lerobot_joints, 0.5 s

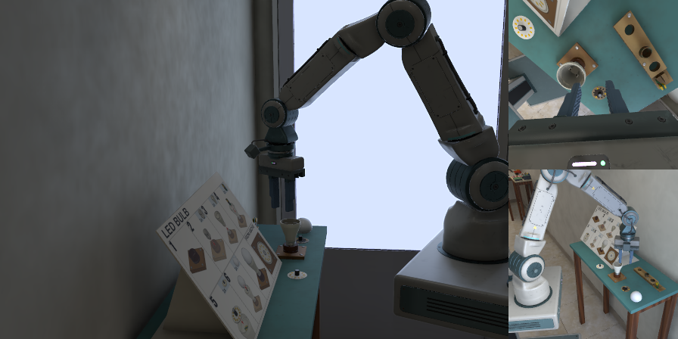R joints -42 22 -33 113 16 50 104, 490 110 875, -1 0 -100, 97 -24 -1, 37. Torso joints 410. Camera -216 1297 1276, 54 -81 -22, -84 -55 -3
{"j1.pos": -41.5, "j2.pos": 22.3, "j3.pos": -33.1, "j4.pos": 112.9, "j5.pos": 16.0, "j6.pos": 49.9, "j7.pos": 103.9, "grip.pos": 34, "t1.pos": 409.6}

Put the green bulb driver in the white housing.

{"j1.pos": -24.8, "j2.pos": 33.5, "j3.pos": -26.7, "j4.pos": 96.3, "j5.pos": 17.6, "j6.pos": 54.9, "j7.pos": 75.5, "grip.pos": 21, "t1.pos": 409.9}
